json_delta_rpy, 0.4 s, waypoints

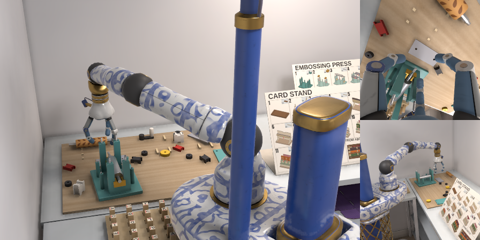R 693 -9 116, 0 0 -100, -43 -90 0, 71, tips 0 -42 146, 38 22 146, -38 22 146. Base. Camera -634 921 935, 64 -64 -43, -71 -70 -1

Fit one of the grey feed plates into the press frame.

{"arm": {"position": {"x": 1.3, "y": 0.3, "z": -4.2}, "rotation": {"roll": 0.0, "pitch": -0.1, "yaw": -0.2}, "thumb": {"thumb_x": 0.0, "thumb_y": -1.2, "thumb_z": 0.5}, "index": {"index_x": -0.2, "index_y": 0.0, "index_z": -0.3}, "middle": {"middle_x": 0.1, "middle_y": -0.2, "middle_z": 0.1}}, "base": {"forward": 0.1, "left": 0.0, "turn_left": 0.0}}
